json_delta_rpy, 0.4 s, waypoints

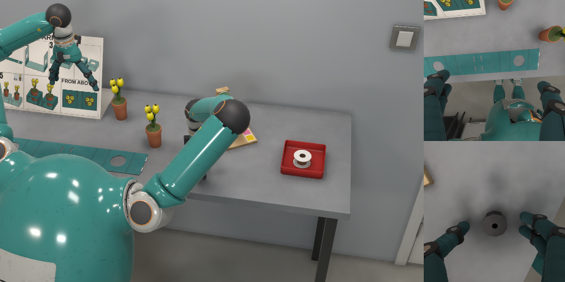R 426 -242 23, 0 0 -100, -93 -37 0, 75, tips 0 -46 146, 12 46 147, -12 45 147. L 408 163 289, 0 0 -100, 0 -100 0, 126, tips 0 75 145, 12 -74 147, -12 -74 147. Base. Camera -768 -719 1272, 70 25 -66, 32 -95 -2

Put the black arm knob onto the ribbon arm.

{"right": {"position": {"x": -0.9, "y": 0.5, "z": -3.0}, "grip": 0.49, "thumb": {"thumb_x": 0.0, "thumb_y": 7.6, "thumb_z": 0.0}, "index": {"index_x": 0.0, "index_y": -5.8, "index_z": 0.0}, "middle": {"middle_x": 0.0, "middle_y": -7.5, "middle_z": 0.0}}, "left": {"position": {"x": 0.1, "y": 0.0, "z": -0.4}}, "base": {"forward": 0.0, "left": -0.1, "turn_left": 0.0}}
